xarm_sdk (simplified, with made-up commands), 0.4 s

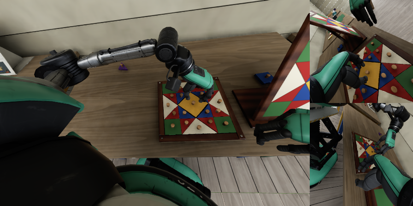R 335 -176 86, 0 0 -100, 4 100 0, 28, tips 15 25 124, 24 68 125, 6 68 125, -10 40 66, -21 39 60. L 407 45 66, 1 1 -100, -37 93 1, 30, tips 15 -24 124, 24 -69 125, 6 -69 125, -10 -40 61, -22 -40 55. Base. Head 30 48. Camera 158 39 401, 41 33 -85, 48 -87 -11
right.set_servo_cartesian([335.3, -176.0, 86.2, 179.8, -0.2, 177.8])
right.set_gripper_position(250)
right.move_thumb(15.1, 24.8, 124.3)
right.move_index(24.1, 67.8, 124.9)
right.move_middle(6.2, 68.3, 124.9)
right.move_ring(-10.0, 40.4, 66.4)
right.move_little(-21.0, 39.4, 59.6)
left.set_servo_cartesian([406.6, 44.9, 66.4, 179.7, 0.5, -158.2])
left.set_gripper_position(268)
left.move_thumb(15.0, -23.8, 124.0)
left.move_index(24.3, -68.8, 124.9)
left.move_middle(6.3, -69.5, 125.2)
left.move_ring(-9.7, -40.4, 60.8)
left.move_little(-21.6, -39.7, 54.9)
base.move(0.0, 0.0, 0.0)
head.move(29.6, 47.6)

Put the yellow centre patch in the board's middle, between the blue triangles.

right.set_servo_cartesian([335.4, -176.0, 86.1, 179.8, -0.2, 177.8])
right.move_thumb(14.8, 24.9, 124.3)
right.move_middle(6.2, 69.1, 124.9)
right.move_ring(-10.1, 40.4, 65.9)
right.move_little(-21.6, 39.1, 59.0)
left.set_servo_cartesian([474.4, 82.3, 93.2, 180.2, 0.1, -146.6])
left.set_gripper_position(248)
left.move_thumb(15.0, -25.0, 124.0)
left.move_index(23.5, -68.7, 124.9)
left.move_middle(6.3, -68.4, 125.2)
left.move_ring(-9.7, -40.1, 64.4)
left.move_little(-21.4, -39.3, 58.9)
